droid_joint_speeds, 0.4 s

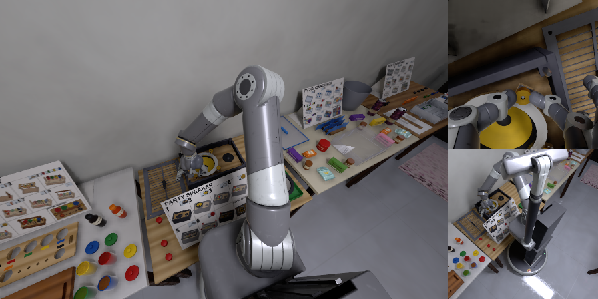R joints 19 43 43 117 -60 44 -27, 515 132 153, 0 0 -100, 33 94 0, 17, tips 0 -22 175, 30 94 176, 0 18 177, -30 95 176. Torso joints 815. Base. Camera 12 132 939, 61 -21 -77, -32 -95 0

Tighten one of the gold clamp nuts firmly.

[-0.03, -0.02, -0.03, 0.00, 0.04, -0.01, 0.17, 0.99, 0.000, -0.015, 0.013, 0.000, 0.000, 0.000, 0.000, 0.023, 0.022, 0.000, 0.000, 0.000, 0.000, 0.000, 0.000, 0.000]
